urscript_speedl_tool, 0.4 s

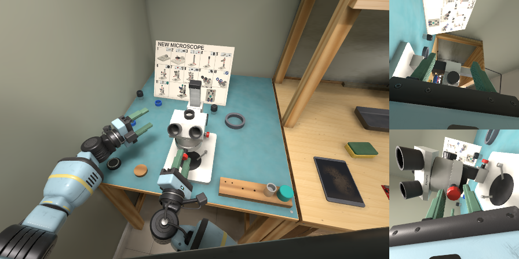R -35 491 334, 19 -1 98, 45 89 -8, 36. L -186 487 512, 70 -3 71, -1 -100 -3, 71. Base. Head -6 47. Camera 647, 0 73 68, 100 0 0

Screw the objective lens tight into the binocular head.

speedl(in_tool([-0.002, -0.001, -0.074, 0.01, -0.02, -0.02]), a=5) # right
rq_move(171) # right
speedl(in_tool([-0.028, -0.013, -0.064, 0.11, 0.10, 0.52]), a=5) # left
rq_move(90) # left
set_base([0.000, 0.000, 0.000])
set_head([0.00, 0.00])
